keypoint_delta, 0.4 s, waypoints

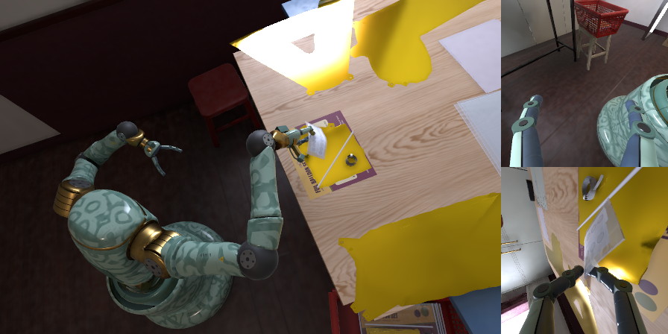R 69 692 364, 73 56 39, -50 83 -27, 0, tips 0 -6 95, 0 5 95. L -393 871 389, 72 54 -44, -53 1 -85, 83, tips 0 50 96, 0 -49 97. Camera 1521, -12 92 37, 99 13 0

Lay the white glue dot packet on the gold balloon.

R502528508494514494497506496t500504498i500494497 L501500500499500500499500500
